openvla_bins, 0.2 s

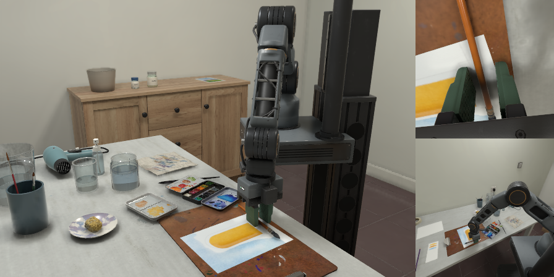R 123 190 887, 0 95 30, 90 -14 42, 26. Camera 469, 0 -95 -31

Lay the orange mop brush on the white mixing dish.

128 128 128 128 128 128 63
